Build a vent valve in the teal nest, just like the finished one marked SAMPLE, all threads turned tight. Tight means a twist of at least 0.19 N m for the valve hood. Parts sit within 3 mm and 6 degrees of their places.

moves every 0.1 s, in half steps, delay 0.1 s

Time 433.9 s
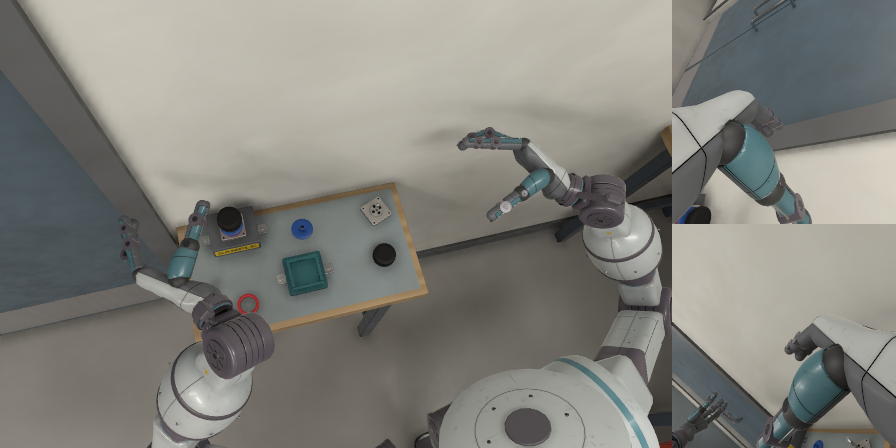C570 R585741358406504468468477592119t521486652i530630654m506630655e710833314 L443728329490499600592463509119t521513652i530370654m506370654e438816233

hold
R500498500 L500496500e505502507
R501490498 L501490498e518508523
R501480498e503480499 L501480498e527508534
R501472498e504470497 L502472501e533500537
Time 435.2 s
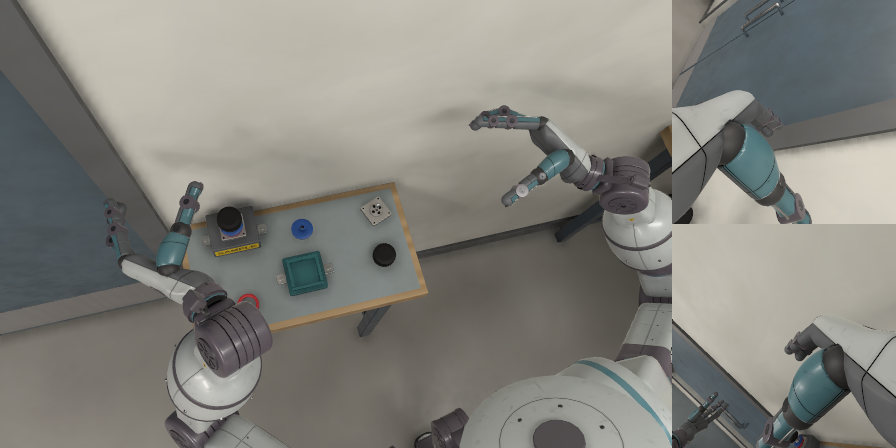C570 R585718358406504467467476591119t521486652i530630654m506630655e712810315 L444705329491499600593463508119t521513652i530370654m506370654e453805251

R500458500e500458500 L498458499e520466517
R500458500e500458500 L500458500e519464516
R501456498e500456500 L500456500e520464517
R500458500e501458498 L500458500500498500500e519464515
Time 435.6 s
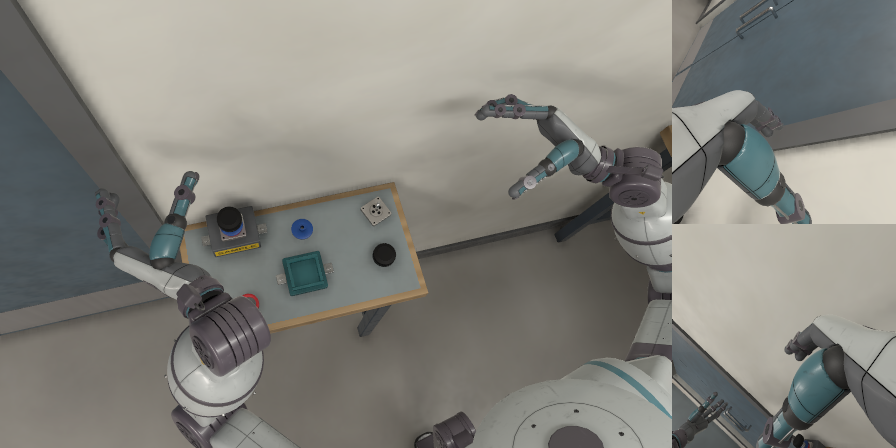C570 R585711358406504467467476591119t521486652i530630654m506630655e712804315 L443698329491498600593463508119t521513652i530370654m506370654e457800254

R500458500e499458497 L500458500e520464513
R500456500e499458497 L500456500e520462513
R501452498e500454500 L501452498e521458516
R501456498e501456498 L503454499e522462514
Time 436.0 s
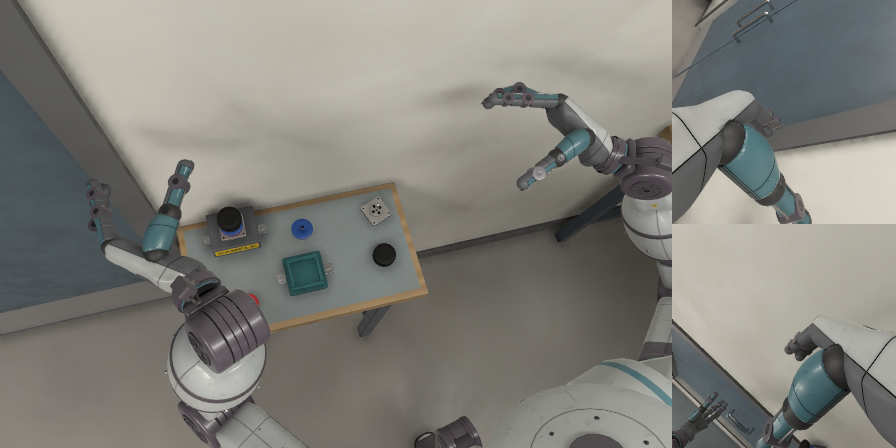C570 R585700358406503467467476591119t521486652i530630654m506630655e712792315 L443687328490498599593463509119t521513652i530370654m506370654e462790257

R502456501e501456498 L502454501e523460512
R502456501e500456496 L500456500e523462508
R501454498e498456495 L501456498e526462507
R499454497e498454495 L499452497502500501500e529458509
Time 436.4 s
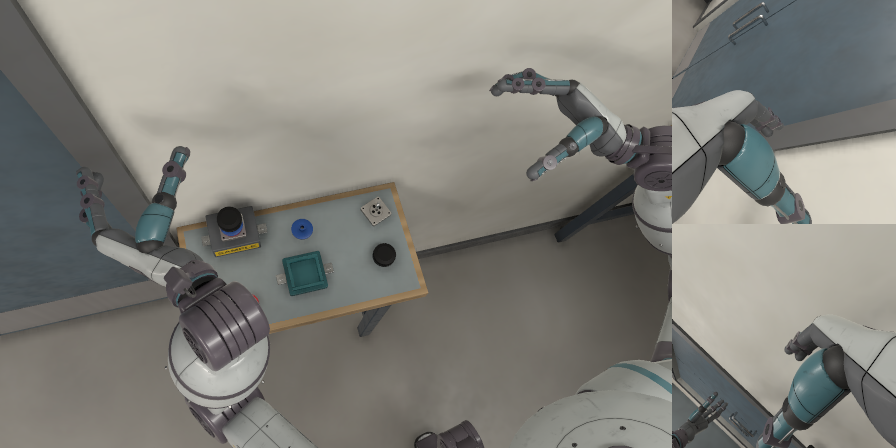C570 R585691358406503467467476591119t521486652i530630654m506630655e711785315 L444678328490498599593463509119t521513652i530370654m506370654e466783259

R501452498502500501500e501452494 L501452498e529458509
R500458500e499454493 L501456498e529460506
R502458501e499456493 L503458499e531458505
R502456501e498454490 L500456500e534458504
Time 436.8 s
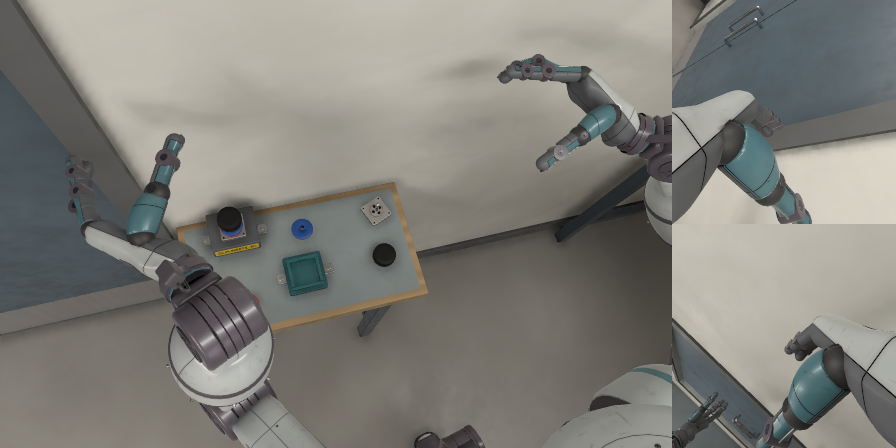C570 R585680357406503467467475591119t521486652i530630654m506630655e711773313 L444667328490497600593464508119t521513652i530370654m506370654e473772261

R500456500e500452491 L500458500e540458505
R499460497e499454488 L500462500e543460504
R500464500e500456487 L499466502e546462503
R499472502e499460484 L498472504e550466499
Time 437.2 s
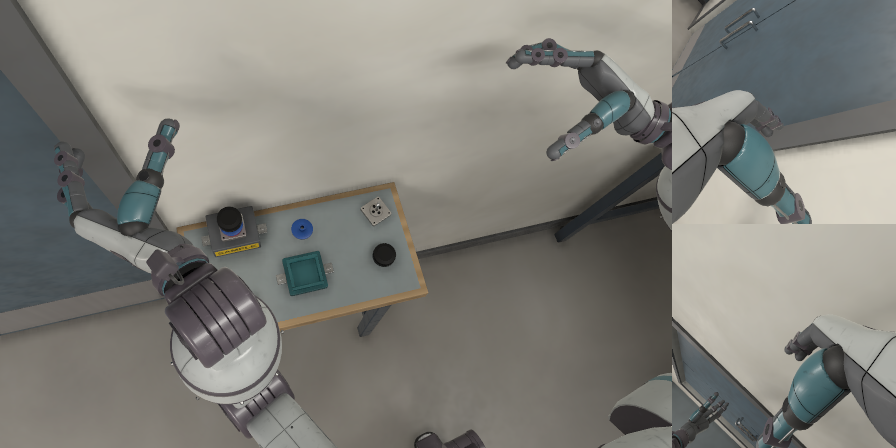C570 R585673357406503467467475591119t521486652i530630654m506630655e711766311 L444659328491497600593464508119t521513652i530370654m506370654e480766262

R498480504499502497500e499464479 L500480504498500499500e553470494
R497492505e504474484 L498494504e551482502
R497500505498500499500e506484492 L497504505496498498500e541494512
R497510505496500498500e505496498 L496514507e524504515
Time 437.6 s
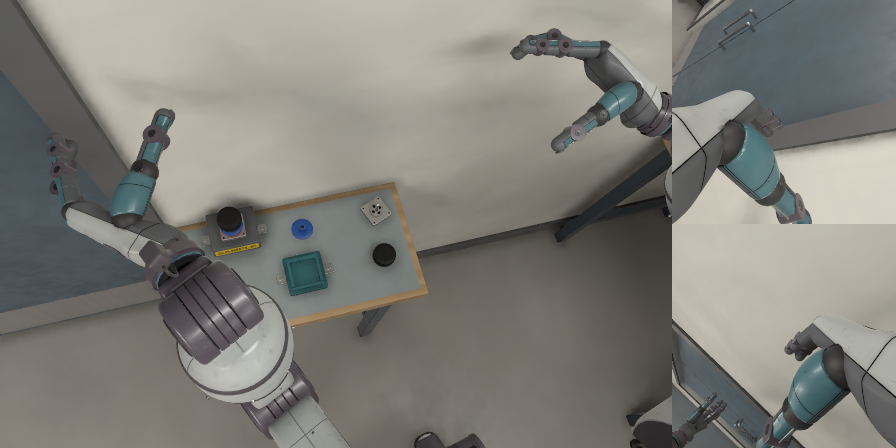C570 R585669358406504467468476591119t521486652i530630654m506630655e711759308 L443656328491498600593463508119t521514652i530370654m506370654e490760261

Re503496504
hold
hold
L502494496
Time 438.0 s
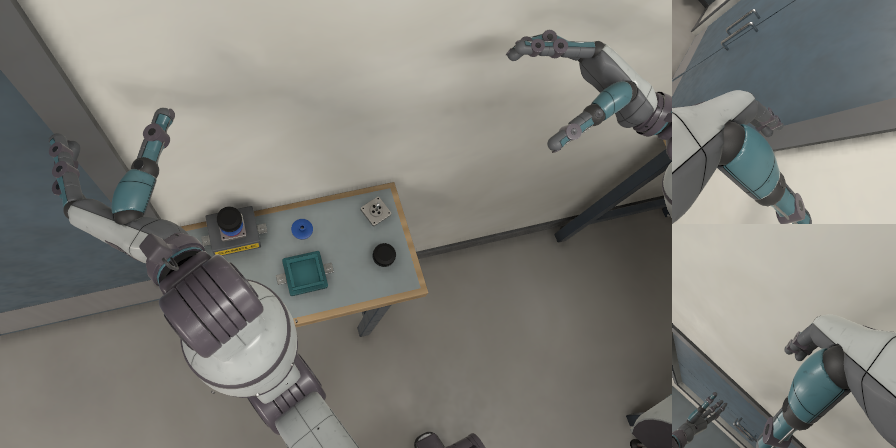C570 R585671359406504467467477592119t521486652i530630654m506630655e711758307 L443658329490500599592463509119t521514652i530370654m506370654e493761263

Li499500500m500502500
Li497500500m500524498
Li494500500m500554482
Li493500499m502567454
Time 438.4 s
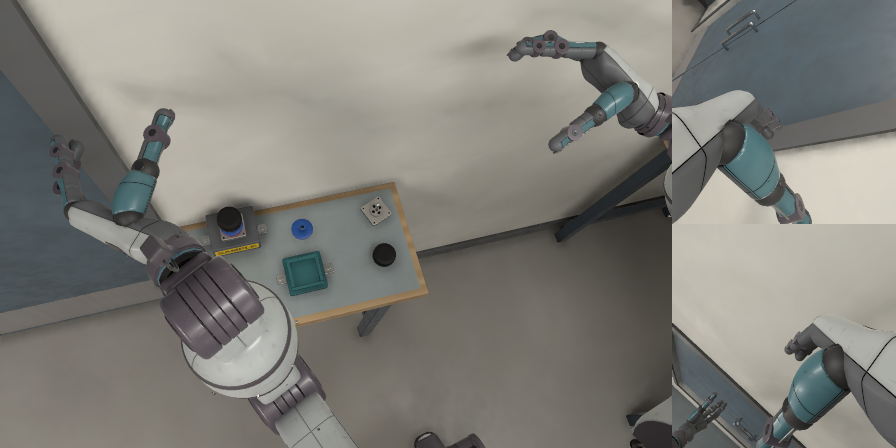C570 R585670358406504468468477592119t521486652i530630654m506630655e711758307 L443658329490499599592463509116t521514652i528371654m506384654e493761263

Lm503550448
Lm502522462
hold
Lm500502492
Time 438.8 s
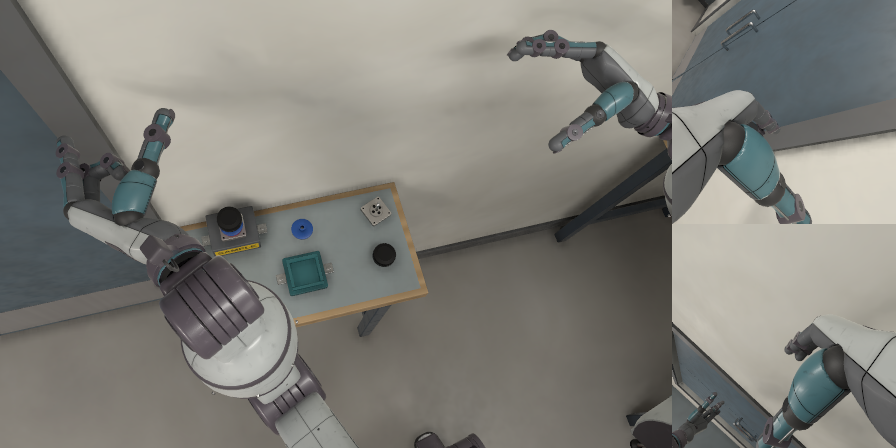C570 R585670358406504467467477592119t521486652i530630654m506630655e711758307 L443658329490499599592463509084t521514652i522374654m508445600e493760263

Li499501500m500501494
L504504500t500497501i499504500e492506489
L512514502t500493501i500507500e479516471
L524534506t500490501i500507499e471532447
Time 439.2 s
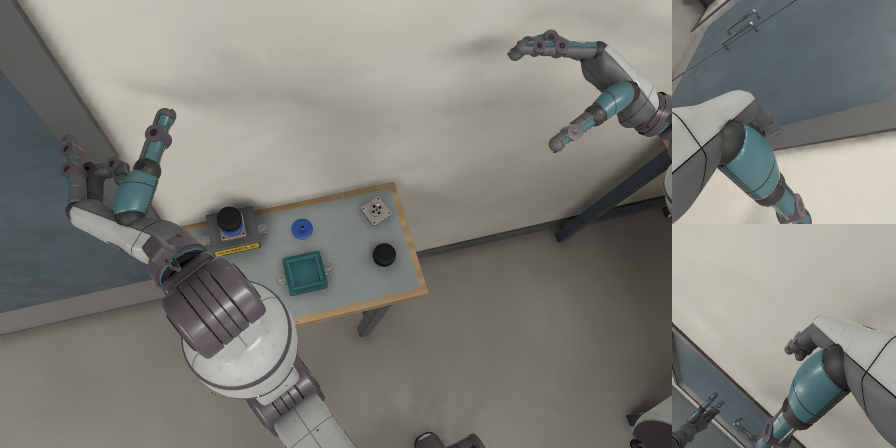C570 R585670359406504467468477592119t521486652i530630654m506630655e711758308 L444658329490499599592463509079t522513652i521381656m508446593e493761262

L536554510t500489501i500507499e467546429
L547574513499504502500t500490500i500507499e469552416
L557586516494508503500t500489500i500508500e492558424
L561588518490512506500t500489500i500510496e516556439
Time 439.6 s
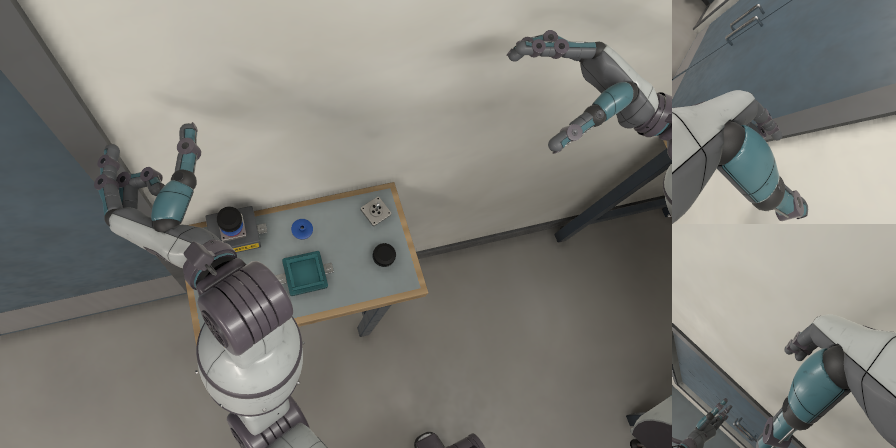C570 R585670358406504467467477592119t521486652i530630654m506630655e711758308 L452671332491500600593464509061t522499653i522389655m508446593e487770248

L563586517488514510500t500490499i501511491e526554446
L561592518486514511500t500490493i502510485e524554445
L559590517486516511500t501489486i502509484e529550452
L557586516483518511500t502490483i502509490e536546456
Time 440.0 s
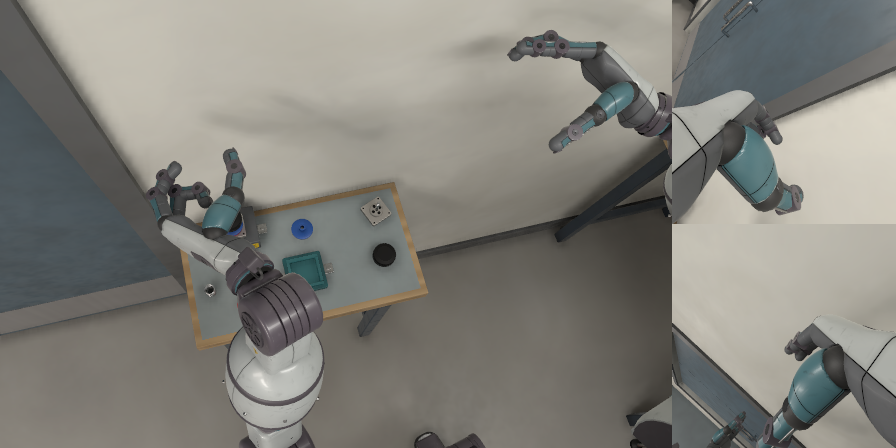C570 R585670358406504467467477592119t521486652i530630654m506630655e711758307 L465691335499509600596471503039t522485650i523404643m508446593e491781236

L557588516483518511500t502494487i502509495e528540454
L559586517482518513500t501494492i501510499e513532448
L559592517480518512500t500492497i501505500e506528445
L559586517479520514500t500490498i501505500e502520449
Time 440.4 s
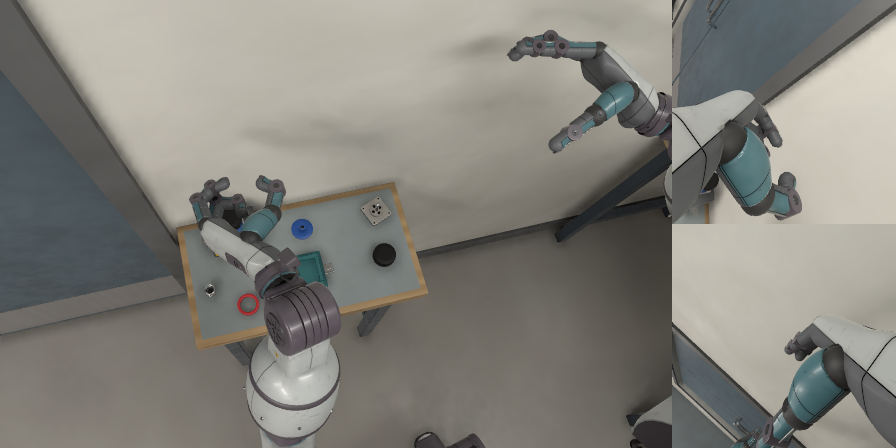C570 R585670358406504467467477592119t521486652i530630654m506630655e711758308 L478710339510522597598479494024t524475634i525416635m508446593e497790226

L559588517479522514500t500492500i500502500e498516452
L558590519479522514500t500497500e496514455
L556588518479522514500t500499500e493510461
L559586517479522514500t500499500e492506467
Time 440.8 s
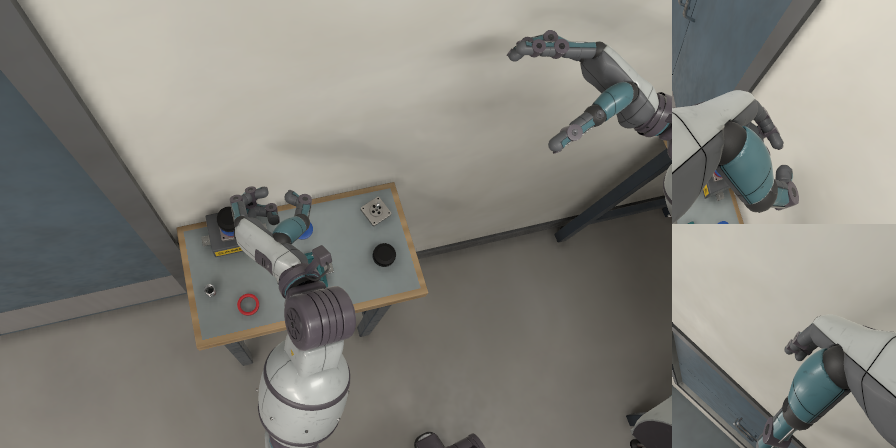C570 R585670358406504467468477592119t521486652i530630654m506630655e711758308 L493732343522540589597489480015t524467634i526418635m508446593e497794214

L559588517479520514500t500501499i500502499e492506471
L559588517479520514500t501497498i501505498m500500497e493504478
L558588519479520514500t500500499i500501500m500499500e496502482
L558588519479520514500t500497500i500502500m500500499e499502488
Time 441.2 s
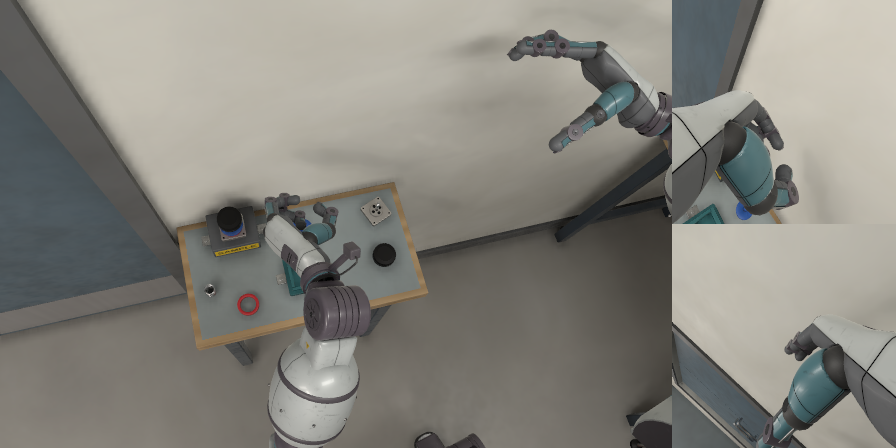C570 R585670358406504467467477592119t521486652i530630654m506630655e711758308 L506751346529555578595495468011t524465632i526421634m508446591e496795209

L559586517482520513500t500500501i500497501m500500502e502502492
L561590518483518511500e503504495
L561590518483518511500
L561588518483516511500
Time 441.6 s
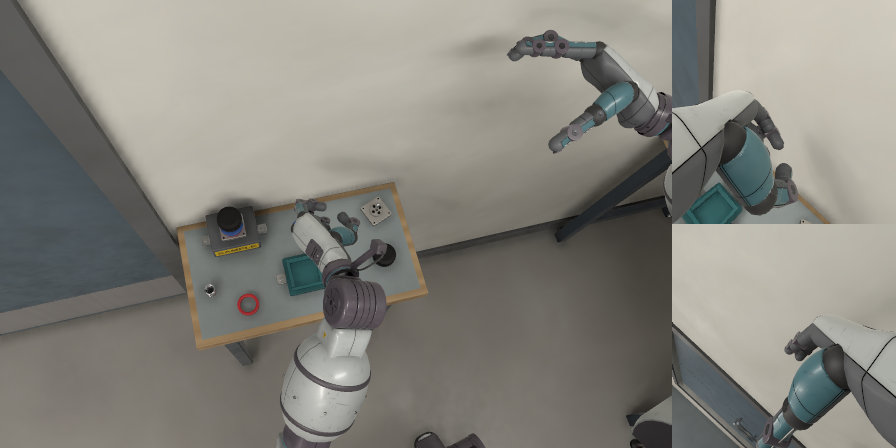C570 R585670358406504467467477592119t521486652i530630654m506630655e711758308 L517768349533566567590499457012t524465633i526419635m508446593e497796208

L561588518484514510500
L560588520486514509500e518508505
L561588518489512508500e518508505
L553580516493508505500e524510501
